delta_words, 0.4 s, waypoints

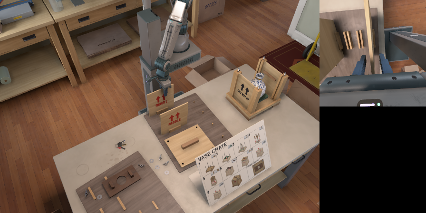R -37 1179 1095, -1 100 0, -47 0 88, 34. Base. Camera 1361, -4 77 64, 100 5 0

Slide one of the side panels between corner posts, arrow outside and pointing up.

R right 0 tipaway 0 close 34
